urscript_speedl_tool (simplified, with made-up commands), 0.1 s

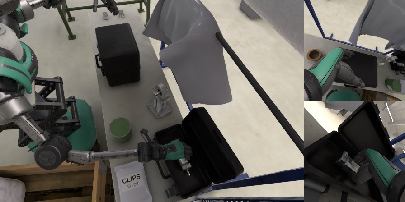R 158 772 181, 40 91 -10, 87 -34 35, 42, tips 14 18 124, 21 74 126, 4 76 126, -12 78 122, -27 70 109. L -202 449 772, 22 66 -72, -72 -39 -58, 96, tips 15 12 123, 21 -106 124, 4 -106 125, -13 -107 122, -28 -104 102. Camera 807, 3 86 52, 100 -4 0

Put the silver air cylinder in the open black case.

right: speedl(in_tool([-0.010, 0.007, -0.004, 0.00, 0.00, 0.00]), a=5)
right: rq_move(138)
right: set_thumb([-0.001, -0.012, 0.000])
right: set_index([-0.011, 0.017, 0.001])
right: set_middle([0.011, 0.016, 0.002])
right: set_ring([-0.001, 0.017, 0.012])
right: set_little([0.000, 0.010, 0.000])
left: speedl(in_tool([0.000, 0.000, 0.000, 0.00, 0.00, 0.00]), a=5)
left: rq_move(0)
left: set_thumb([0.000, 0.000, 0.000])
left: set_index([0.000, 0.000, 0.000])
left: set_middle([0.000, 0.000, 0.000])
left: set_ring([0.000, 0.000, 0.000])
left: set_little([0.000, 0.000, 0.000])
